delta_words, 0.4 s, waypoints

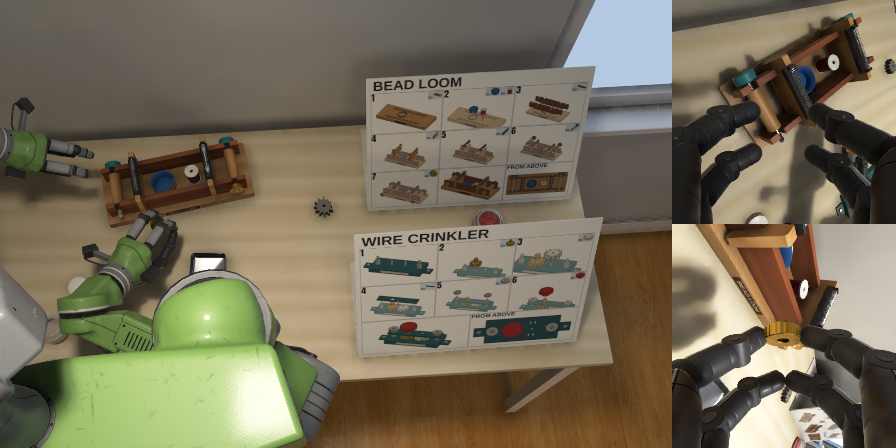R -325 1361 534, 36 51 79, 15 -86 49, 22, tips 18 -19 146, 18 19 146, -18 8 142, -18 -7 143. L -486 1299 641, 56 81 18, 82 -49 -30, 34, tips 18 25 146, 18 -25 146, -18 -25 146, -18 25 147. Base. Camera 1469, 0 93 37, 100 0 0

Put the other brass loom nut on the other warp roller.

R right 0 tipaway 0 close 15t500509497i500488496m500499500r500500499 L right 0 tipaway 0 close 1i500500500m500500500r500500500 B505551541
